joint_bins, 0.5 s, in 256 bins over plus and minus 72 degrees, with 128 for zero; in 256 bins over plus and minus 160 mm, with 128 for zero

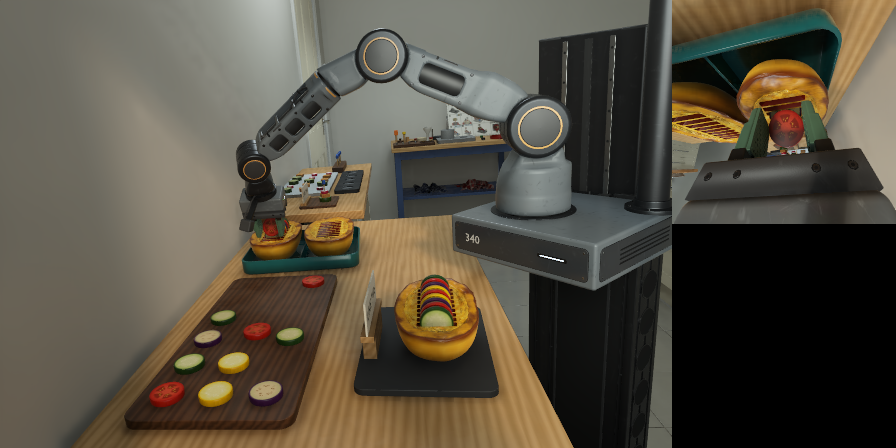R joints 43 54 74 -31 53 104, 423 -447 944, -25 -33 -91, 78 -62 1, 42. Torso joints 578. Base. Camera 902 586 1253, -52 -81 -27, -82 56 -10

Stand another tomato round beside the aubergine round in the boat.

135 129 125 155 125 105 109 128 128 128 128
